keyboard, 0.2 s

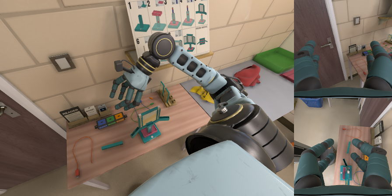R -93 325 262, -60 73 -33, -49 0 87, 37, tips 19 -26 131, 19 27 131, -19 26 131, -19 -27 131. L -509 299 -124, -11 7 99, 98 16 10, 112, tips 19 66 131, 19 -66 131, -19 -66 131, -19 66 131. Base. Head -39 50. Camera 776, 0 76 65, 100 0 0

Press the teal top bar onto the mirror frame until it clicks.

R> a13 f41 s1 i1 e2 l3
